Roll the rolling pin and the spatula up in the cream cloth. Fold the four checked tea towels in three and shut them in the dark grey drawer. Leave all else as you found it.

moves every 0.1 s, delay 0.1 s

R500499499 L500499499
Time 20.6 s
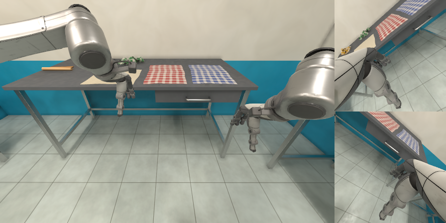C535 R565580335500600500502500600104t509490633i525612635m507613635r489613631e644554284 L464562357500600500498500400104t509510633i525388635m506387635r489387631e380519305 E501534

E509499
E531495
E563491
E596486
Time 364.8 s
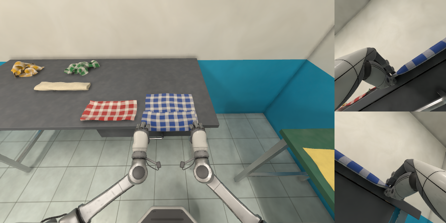C548 R533644355499546589499411546001t517540635i526556636m507558636r489554632e592642234 L473644354498547588501588453003t517461635i526441637m507442637r489447632e406640243 E500548

Rt502520493i497489496m499492497 L500502500500500500500t501490497i498509497m499505497
Rt503526490i496487494m499491496 Lt502482493i497515495m499509495
Rt503525490i497486494 Lt503474489i496520493m499511494
Rt503525490 Lt503474490
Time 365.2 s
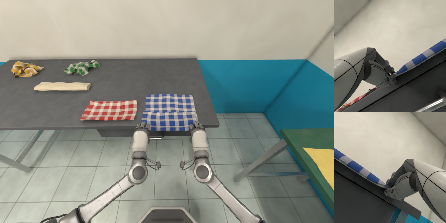C548 R533644355499546589499411546000t517540635i524556636m506557636r489552632e592642234 L473643354498546589501589454000t517459635i525441637m507443636r489448632e406640243 E500548

Rt503525490 Lt503475490
Rt503524490 L500503500t503475490
Rt503524490 Lt503475490
R500499500t503524490 L500502499t503475490
R500495496497500500500t503525490 L500498495497500500500t503475490
R500490492495500500500t503525491 L500494491495500500500t503475490
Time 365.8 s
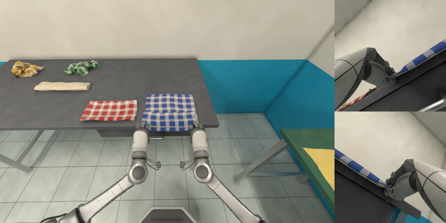C548 R533644355499547589499411547000t517540635i527555636m506557636r489552632e592642234 L473643354498546589501589454000t517458635i526443637m508443636r489448632e406640243 E500548

R500486487495500500500t503525490 L500488487494500501500t503475490
R501484486495500500500t503524491 L500483487494500500500t503475490
R501482487493500500500t503524491 L500482487493500500500t503475490
R500481489492500500500t503524491 L500481489492500500500t503474490
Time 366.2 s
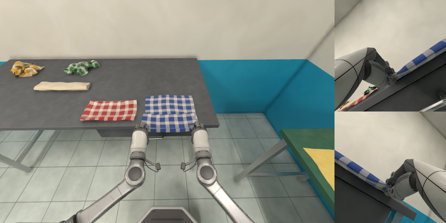C548 R534639350498554584499416554000t517541635i527555636m506557636r489552632e587642226 L473639349499554584501584446000t517459635i526444636m508442637r489448632e407641237 E500548

R500480490491501500500t503524491 L500480490491500500500t503474490e508502495
R500480491491501500500t503524491 L500480491491499500500t503474490e508502500
R500480493491500500500t503524491 L500480493491499500500t503474490
R501481496491500499500t503524491 L500481496491500500500t503474490
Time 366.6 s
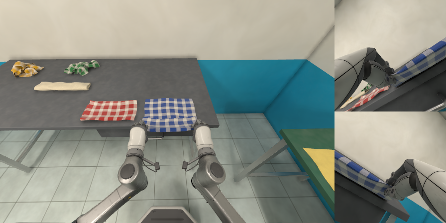C548 R534631346498564577500423564000t517541635i527555636m506557636r489552632e582643222 L473632345499564577501577436000t517459635i526445636m508442637r489448632e410642234 E500548

R501481500490500499500t503524491 L501481500490500500500t503474490
R500482505489501499500t503524491 L500482505489499500500t503474490
R499482510488501500500t503524491 L500482510489499500500t503474490
R500483514488500500500t503524491 L500483514489500501500t503474490
